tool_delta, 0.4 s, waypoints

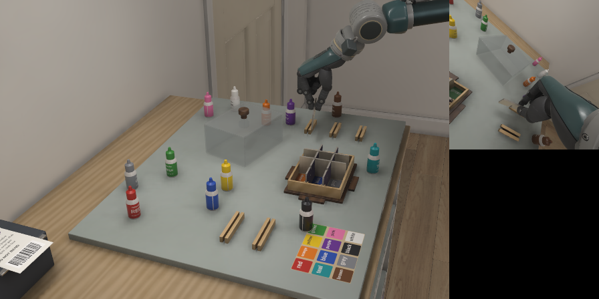R 181 504 1110, -1 100 -1, -93 0 37, 0, tips 15 36 125, 17 49 125, 7 44 74, -10 40 65, -22 39 59. Base. Camera 596, -2 48 87, 100 5 0

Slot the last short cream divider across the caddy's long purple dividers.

R545488490499501468500t502514495i501491497m500500495r500500496l501501497 B500500500
